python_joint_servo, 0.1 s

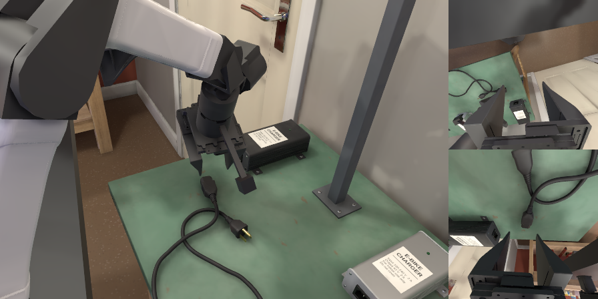R joints 33 28 93 42 71 -53, 409 -49 71, 5 42 -91, -100 3 -4, 52. L joints 41 7 86 84 92 37, 254 103 221, 6 0 -100, 7 100 1, 75. Camera 228 -526 525, 30 72 -63, 93 -36 4
right.servo_j([0.570, 0.494, 1.630, 0.731, 1.235, -0.933])
right.gripper.move(0.052)
left.servo_j([0.722, 0.126, 1.502, 1.474, 1.612, 0.647])
left.gripper.move(0.075)

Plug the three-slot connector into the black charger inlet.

right.servo_j([0.570, 0.497, 1.634, 0.713, 1.235, -0.929])
